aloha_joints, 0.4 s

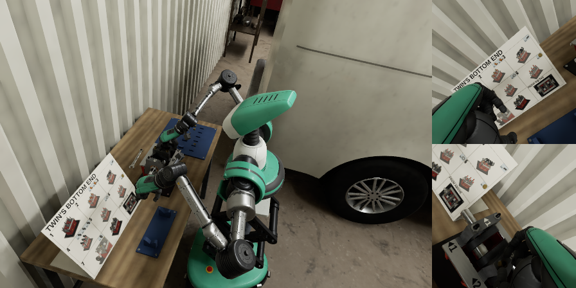R joints 135 39 -119 126 75 -54 71, 449 -37 181, 0 -2 -100, 93 38 -1, 8, tips 17 31 107, 18 64 108, 6 43 73, -10 41 64, -22 40 58. L joints 104 101 -65 134 90 -82 33, 380 340 282, 0 1 -100, -100 1 0, 22, tips 15 -21 124, 15 -72 125, 6 -43 74, -10 -40 66, -21 -39 60. Torso joints 228. Base. Camera 96 935 1112, 9 -77 -63, -96 -23 14
[1.811, 1.764, -1.140, 2.339, 1.571, -1.424, 0.583, 0.23, 0.015, -0.021, 0.124, 0.015, -0.072, 0.125, 0.006, -0.043, 0.074, -0.010, -0.040, 0.066, -0.021, -0.039, 0.060, 2.359, 0.684, -2.076, 2.193, 1.306, -0.951, 1.231, 0.09, 0.017, 0.031, 0.107, 0.018, 0.064, 0.108, 0.006, 0.043, 0.073, -0.010, 0.041, 0.064, -0.022, 0.040, 0.058, 0.228, 0.000, 0.000, 0.000]

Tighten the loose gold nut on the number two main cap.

[1.810, 1.766, -1.142, 2.341, 1.570, -1.423, 0.583, 0.23, 0.015, -0.021, 0.124, 0.015, -0.073, 0.125, 0.006, -0.044, 0.073, -0.010, -0.040, 0.066, -0.021, -0.039, 0.060, 2.278, 0.790, -2.059, 2.127, 1.528, -0.739, 0.562, 0.08, 0.017, 0.031, 0.107, 0.018, 0.064, 0.108, 0.006, 0.044, 0.074, -0.010, 0.041, 0.065, -0.021, 0.039, 0.059, 0.229, 0.000, 0.000, 0.000]
